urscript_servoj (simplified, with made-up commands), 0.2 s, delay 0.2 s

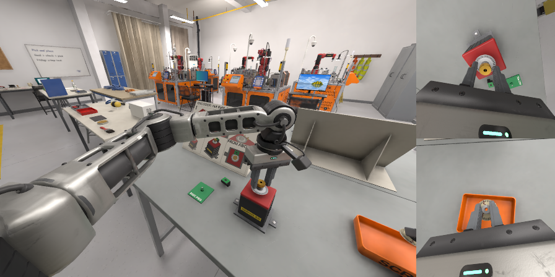R joints 37 61 -36 109 -128 64 27, 537 -314 937, 65 10 -75, 15 -99 0, 18. L joints 89 21 -80 88 -91 100 -72, 465 56 991, 0 0 -100, -66 76 0, 35. Torso joints 400. Base. Camera 120 45 1301, 77 43 -47, 49 -87 0
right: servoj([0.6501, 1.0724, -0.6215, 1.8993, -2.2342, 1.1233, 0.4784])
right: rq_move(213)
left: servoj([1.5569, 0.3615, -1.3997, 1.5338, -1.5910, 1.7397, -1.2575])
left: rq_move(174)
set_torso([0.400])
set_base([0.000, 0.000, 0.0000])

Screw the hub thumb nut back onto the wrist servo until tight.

right: rq_move(255)
left: servoj([1.5522, 0.3616, -1.3921, 1.5331, -1.5941, 1.7445, -0.3664])
set_base([0.000, 0.000, -0.0001])
